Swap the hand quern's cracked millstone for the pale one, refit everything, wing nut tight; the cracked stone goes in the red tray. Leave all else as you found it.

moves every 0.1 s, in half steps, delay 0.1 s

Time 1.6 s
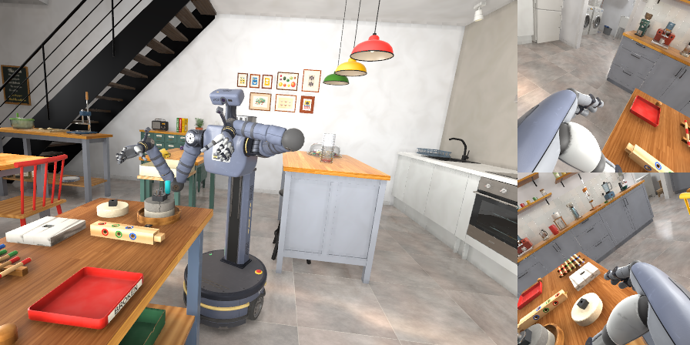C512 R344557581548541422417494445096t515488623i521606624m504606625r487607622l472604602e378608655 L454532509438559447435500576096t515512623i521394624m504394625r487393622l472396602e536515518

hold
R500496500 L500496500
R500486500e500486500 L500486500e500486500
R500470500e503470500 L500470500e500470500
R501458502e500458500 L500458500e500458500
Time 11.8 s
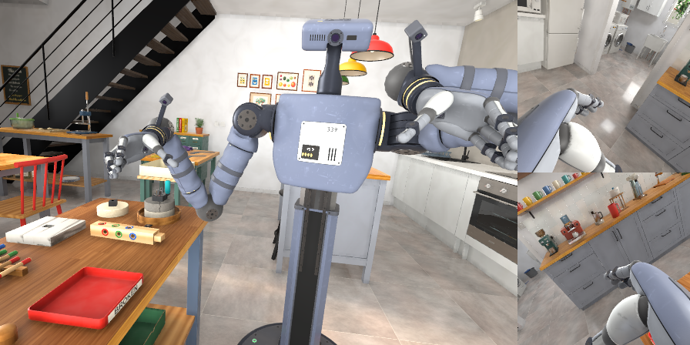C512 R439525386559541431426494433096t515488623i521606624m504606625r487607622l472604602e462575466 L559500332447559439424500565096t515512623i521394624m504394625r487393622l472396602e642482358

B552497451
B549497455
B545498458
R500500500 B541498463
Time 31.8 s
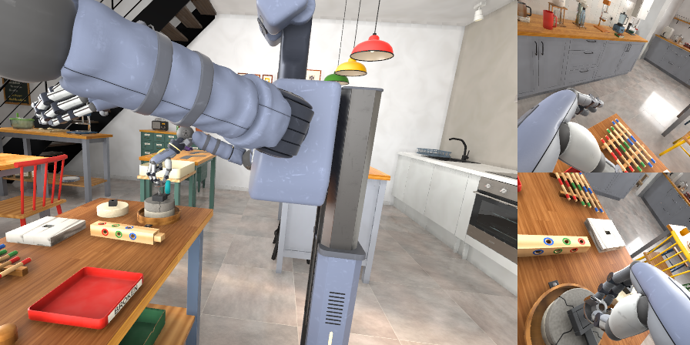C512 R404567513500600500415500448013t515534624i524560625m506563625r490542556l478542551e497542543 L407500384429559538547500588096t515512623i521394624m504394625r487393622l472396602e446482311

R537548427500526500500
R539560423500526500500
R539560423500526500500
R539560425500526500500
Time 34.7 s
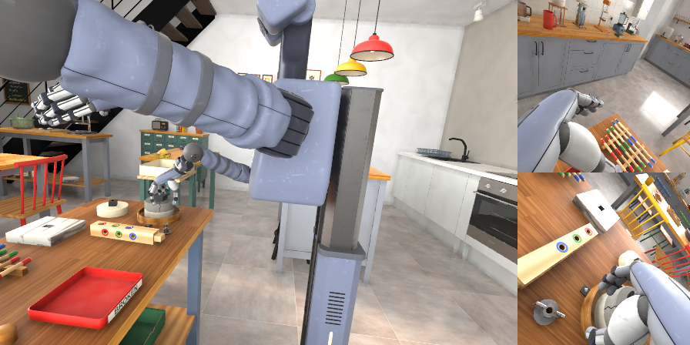C512 R415580492500599512400501495056t515511624i524582625m506582625r490541564l478539557e502559531 L408500384428559538547500588096t515512623i521394624m504394625r487393622l472396602e446482311

R461454577520514500500r500500502l501500502
R461462575520512500500r500499501
R465474569518512501500r500499501
R472504556516510501500
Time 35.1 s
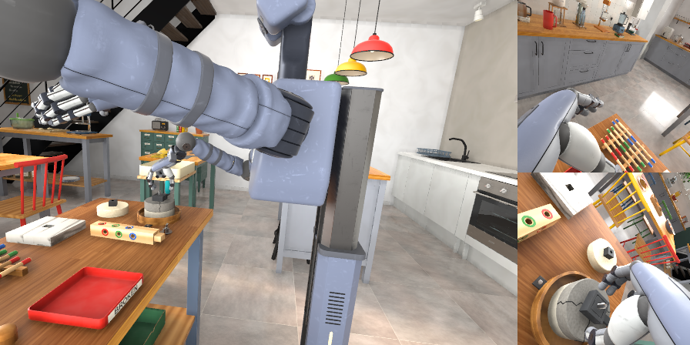C512 R406571509502596526400501504056t515511624i524582625m506582625r490541566l479539559e494553534 L408500384428559538547500588096t515512623i521394624m504394625r487393622l472396602e446482311

R479534538511506502500
R488548521506504501500
R496548508503502500500
R500540500
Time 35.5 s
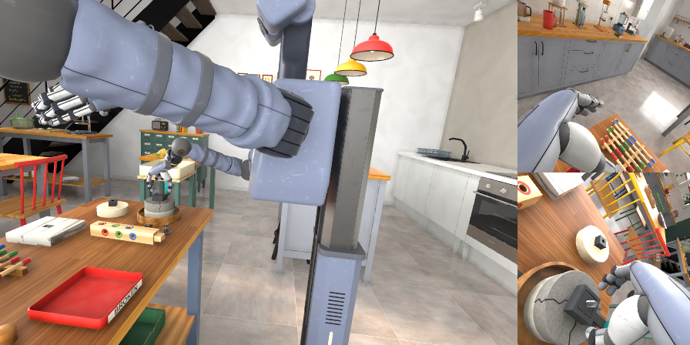C512 R403577517503595532400500509056t515511624i524582625m506582625r490540566l479539559e494552534 L408500384429559538547500588096t515512623i521394624m504394625r487393622l472396602e446482311

R502532499
hold
R500506500
hold
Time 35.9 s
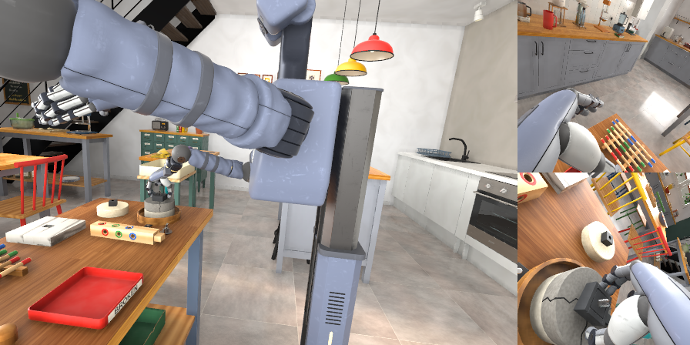C512 R403583517503594533400500509056t515511624i524582625m506582625r490540566l479539559e496554533 L408500384429559538547500588096t515512623i521394624m504394625r487393622l472396602e446482311

R502500499
Rt500505501i500496501m500496500
Ri500495501m500495500
Rt500505500i500495500m500495500
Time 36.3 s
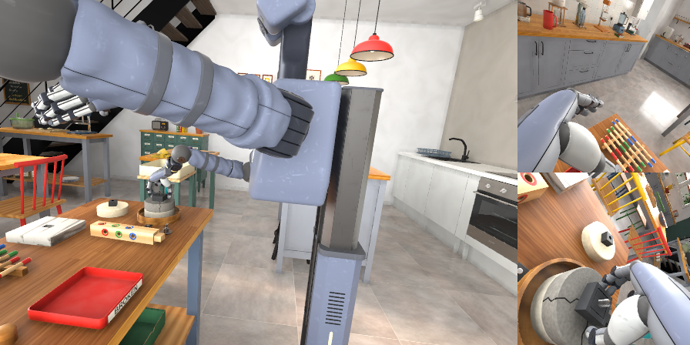C512 R403583517503594533400500509052t515513624i524580626m506581626r490540566l479539559e496554533 L408500384428559538547500588096t515512623i521394624m504394625r487393622l472396602e446482311

Rt500504500i500494500m500495500
Rt500504500i500499500m500498500
Rt500504500m501500500
Rt500500499i500498499m500499499
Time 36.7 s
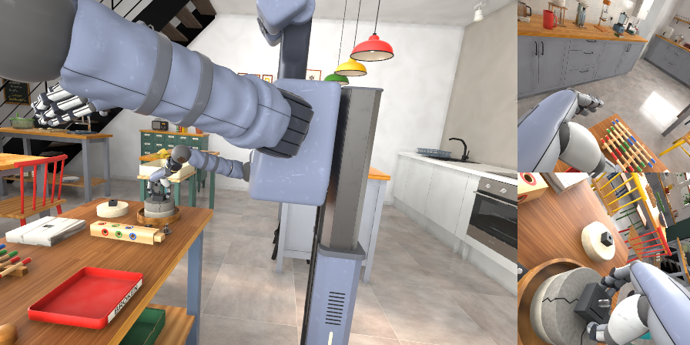C512 R403583517503594533400500509044t515518625i524577626m506578626r490540566l479539559e496554533 L407500384429559538547500588096t515512623i521394624m504394625r487393622l472396602e446482311

Rt500511498i499491499m500492498r500500499l500500499
R500500500t501523494i498485497m500486496r500500497l500500497
Rt502530491i498482496m500483495
Rr500500497
R502494499t503530491i499483496r500500497l501501498
R500486500l501501498
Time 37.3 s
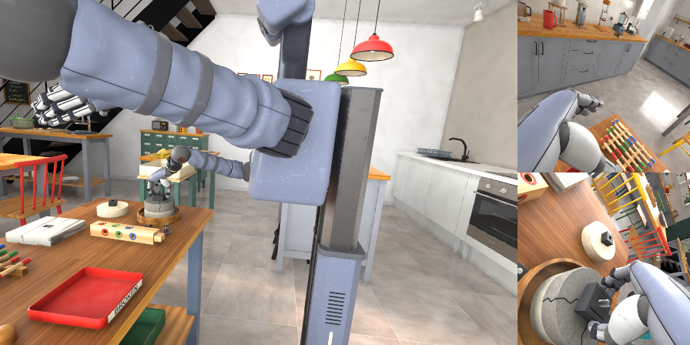C512 R402583517503594533400500509040t515520624i524575625m507575625r490540563l479539557e496554533 L407500384429559538547500588096t515512623i521394624m504394625r487393622l472396602e446482311

R500478500m499484495r500500497l501501498
R500474500r500500497l500500498
R502470499
R502466499r500501497l500500498
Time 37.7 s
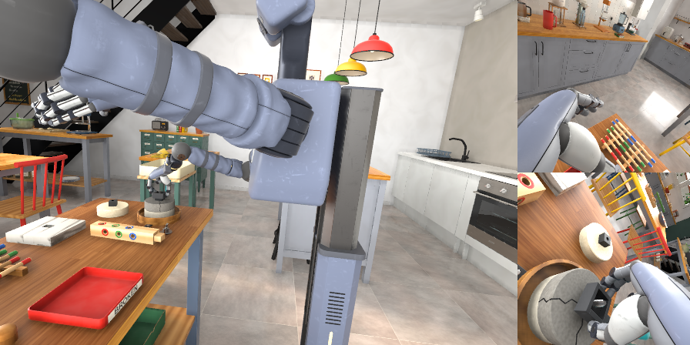C512 R403580517503594533400500509040t515520624i524575625m507575625r490540560l479540554e495553534 L407500384429559538547500588096t515512623i521394624m504394625r487393622l472396602e446482311

R498458497
R492452493
R474456479r500501499l500501499
R457474463
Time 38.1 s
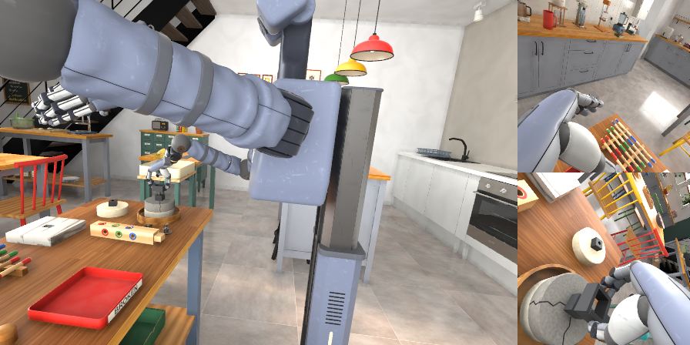C512 R402572516503594533400500509040t515520624i524575625m506575625r490541557l479540552e492552534 L408500384428559538547500588096t515512623i521394624m504394625r487393622l472396602e446482311

R440508450
R429536443r499501499l500501499
R427552440501502502500
R428554441501502502500
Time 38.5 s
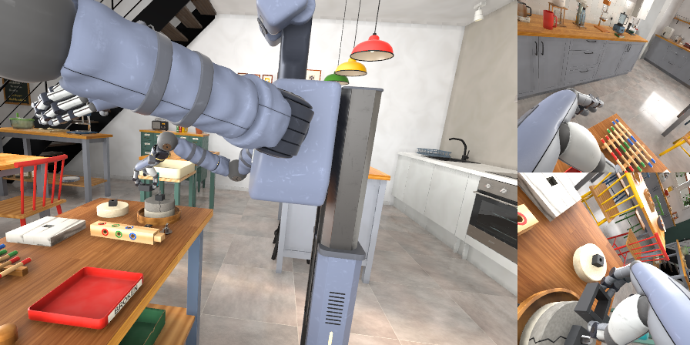C512 R390572507504594533400501509040t516520624i524575625m506575625r490542556l478542551e479553525 L407500384428559538547500588096t515512623i521394624m504394625r487393622l472396602e446482311

R435558447
R441560452
R457564463
R471564474
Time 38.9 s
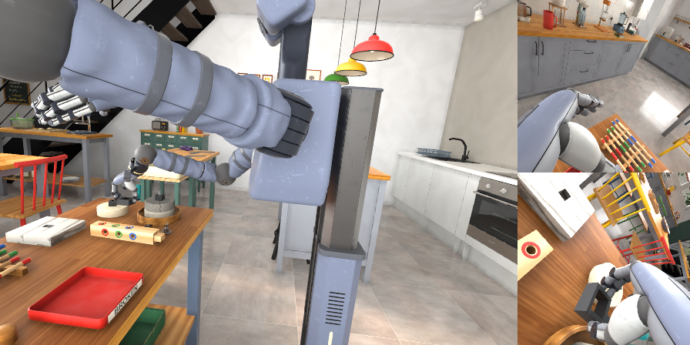C512 R376585495504594533401501510040t516520624i524575625m506575625r490542556l478542551e469555511 L407500384428559538547500588096t515512623i521394624m504394625r487393622l472396602e446482311

R485562486e496508481
R494554495
R497544500
R500532500
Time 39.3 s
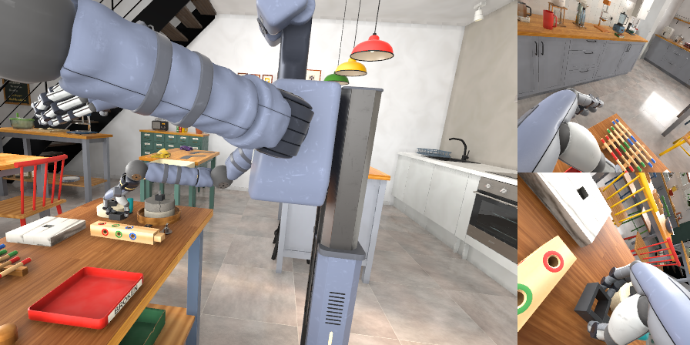C512 R371598492504594533401500510040t516520624i524575625m506575625r490542556l478542551e467556506 L407500384429559538547500588096t515512623i521394624m504394625r487393622l472396602e446482311

R502518499
hold
hold
hold
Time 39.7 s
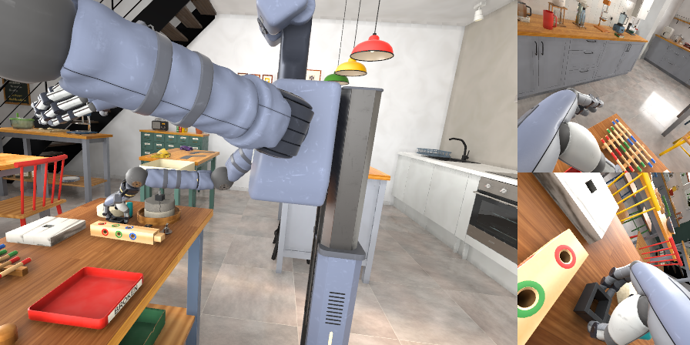C512 R371603492503594533401500510040t515520624i524575625m506575625r490542556l478542551e468558505 L407500384429559538547500588096t515512623i521394624m504394625r487393622l472396602e446482311

Rt501516497i499492499m500492498
R500498500t499500500i500499500m500499500
R500496500t500499500i500502500m500501500
R500490500t500498500i500503500m500503500
R501476502t500498500i500504500m500504500
R504460502
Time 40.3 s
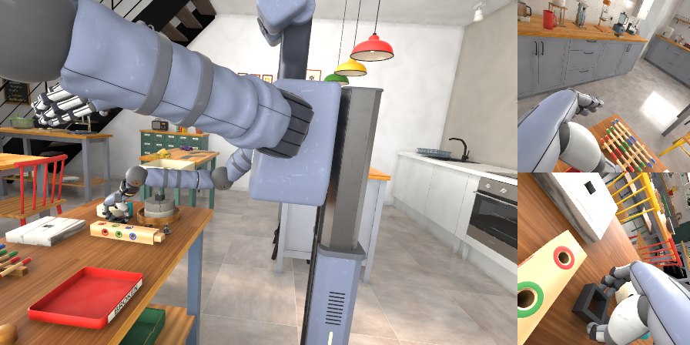C512 R371601492503594533401500510046t515517624i524577625m507577625r490542556l478542551e468557505 L407500384429559538547500588096t515512623i521394624m504394625r487393622l472396602e446482311

R512444509t500497500i500501500m500501500r500499502l500499501
R523430518t500498500i500499500m500499500r501497503l501498504
R541426531t500499500i499499500r500499506l500499503
R557430542t500501500r500499504l501498505
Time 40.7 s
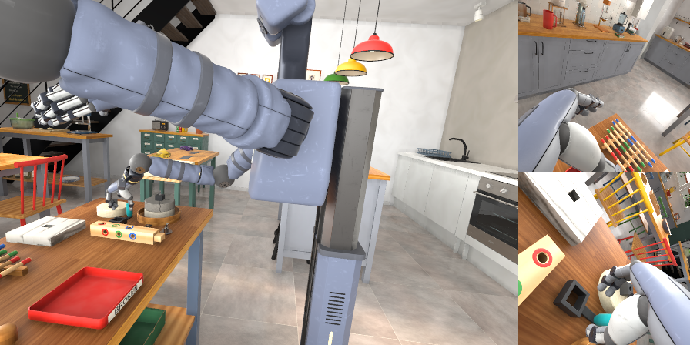C512 R375588494503594533401500510049t515514624i524579625m507579625r490540558l478541553e469556509 L407500384429559538547500588096t515512623i521394624m504394625r487393622l472396602e446482311

R570436553497500500500t500501500l500500503e545490566
R575440556r500501504l500500503e551486571
R577446555r500500504l500500502
R573456553r500501503
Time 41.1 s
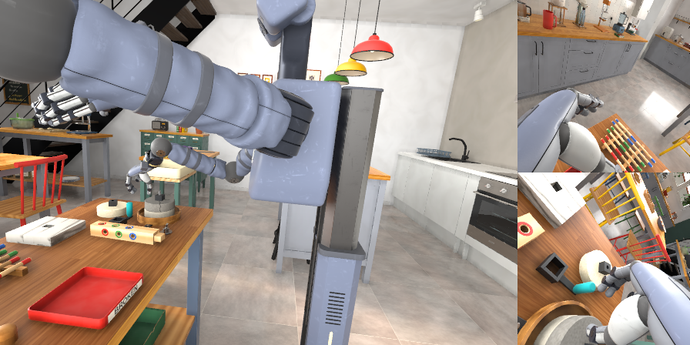C512 R389575505502595532400499510048t515515624i524578625m507578625r490541563l478540557e478554523 L408500384429559538547500588096t515512623i521394624m504394625r487393622l472396602e446482311

R562486546499500498500r500500502
R549520535r500500501l501500501
R530544520
R512550509
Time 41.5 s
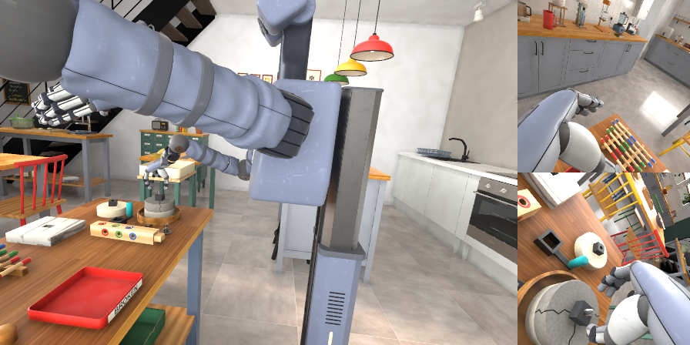C512 R402574514503595531400499510048t515515624i524578625m507578625r490541566l479540559e490552533 L408500384429559538547500588096t515512623i521394624m504394625r487393622l472396602e446482311

R502546503l500499501
R500536500
R500520500
hold
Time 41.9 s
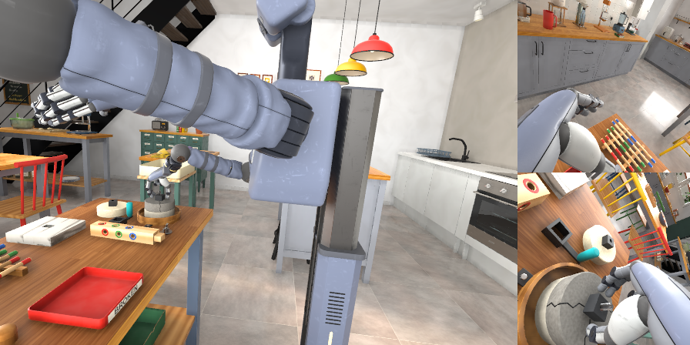C512 R402583514503595532400500510048t515515624i524578625m507578625r490540566l479539560e495555533 L407500384429559538547500588096t515512623i521394624m504394625r487393622l472396602e446482311

hold
hold
R497504500500498500500
R498506501500496500500
R500506500
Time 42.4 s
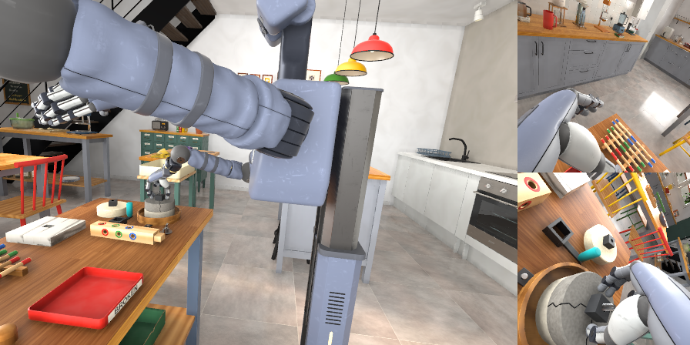C512 R402583514503595532400500509048t515515624i524578625m507578625r490540566l478539560e495555533 L408500384429559538547500588096t515512623i521394624m504394625r487393622l472396602e446482311

hold
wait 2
Rt500505500i500495500m500495500
hold
Rt500505500m500495500
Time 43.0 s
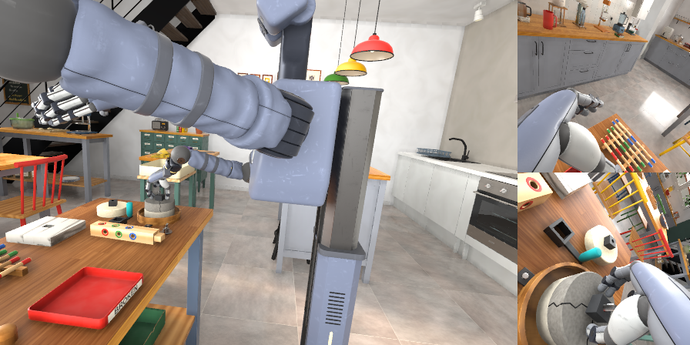C512 R402584514502595532400500508047t515516624i523578625m507577625r490540566l478539560e495555533 L408500384428559538547500588096t515512623i521394624m504394625r487393622l472396602e446482311

R501502502t500504500i501495500m500495500
Rt500504500i501495500m500495500
Rt500504500i500495500m500495500
Rt500504500i500494500m500495500
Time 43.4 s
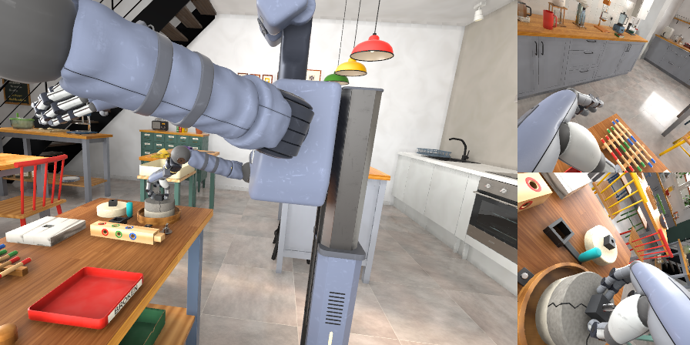C512 R402584515502595532400499508035t515522625i524574626m507570625r490540566l478539560e496555533 L408500384429559538547500588096t515512623i521394624m504394625r487393622l472396602e446482311

Rt500504500i500494500m500495500
Rt500505500i500494500m500499500
Rt499500500i500493500
Ri500493499m500500499
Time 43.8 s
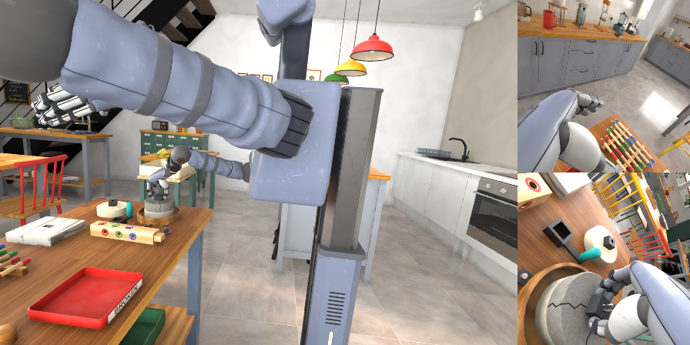C512 R402583515502595532400499508028t515525625i524569626m507567626r490540566l478539560e495555533 L408500384428559538547500588096t515512623i521394624m504394625r487393622l472396602e446482311

Ri500495499
Rt501516496i499492497m499492497r500500499l500500499
Rt503530490i498486495m499486495r500500497l501500497
Rt504539484i497481494m499482493
Ri497481494r500500497l501501497
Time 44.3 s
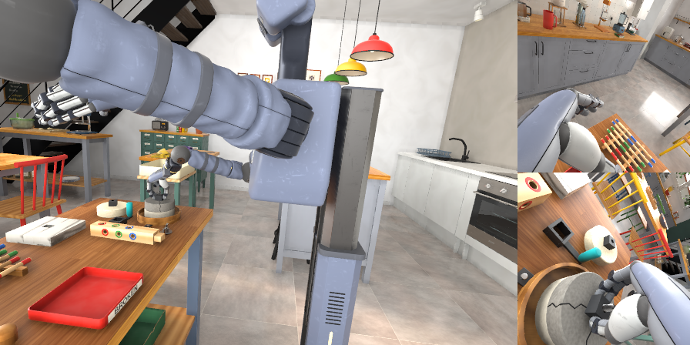C512 R402584515502595531400499508025t515526624i524566625m506566625r490540565l479539559e495555533 L407500384429559538547500588096t515512623i521394624m504394625r487393622l472396602e446482311

R500500500t504536485r500500497l501501497
R500496500m499482492
R500492500t504533487i498482494m499484493r500500497l500500498
R500486500t503526491i499486496m499487495l500500498
